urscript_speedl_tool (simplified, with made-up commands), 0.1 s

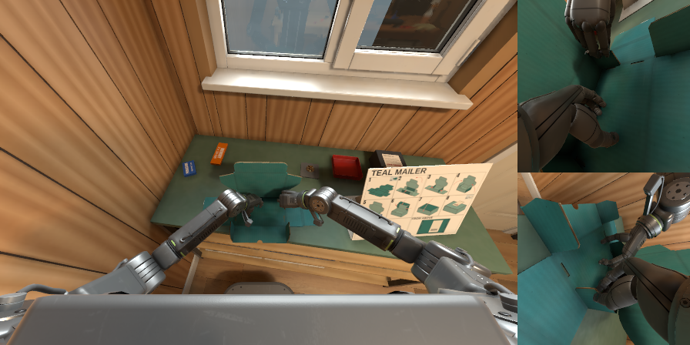R 109 666 338, 0 87 49, -100 1 -2, 0, tips 14 32 105, 18 43 105, 4 43 104, -9 31 97, -23 40 92. L -21 704 318, -4 100 -3, -69 -5 -72, 45, tips 13 -13 105, 18 -75 106, 2 -67 105, -10 -66 102, -23 -67 92. Base. Head 0 54. Camera 721, 0 81 59, 100 0 0

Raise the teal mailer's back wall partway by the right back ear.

right: speedl(in_tool([-0.071, -0.007, -0.018, -0.03, 0.19, -0.03]), a=5)
right: rq_move(255)
right: set_thumb([0.000, 0.000, 0.000])
right: set_index([0.000, 0.000, 0.000])
right: set_middle([0.000, 0.000, 0.000])
right: set_ring([0.000, 0.000, 0.000])
right: set_little([0.000, 0.000, 0.000])
left: speedl(in_tool([0.000, 0.000, 0.000, 0.00, 0.00, 0.00]), a=5)
left: rq_move(107)
left: set_thumb([0.000, 0.000, 0.000])
left: set_index([0.000, 0.018, 0.001])
left: set_middle([0.000, 0.000, 0.000])
left: set_ring([0.000, 0.000, 0.000])
left: set_little([0.000, 0.000, 0.000])
set_base([0.000, 0.000, 0.00])
set_head([0.00, 0.00])
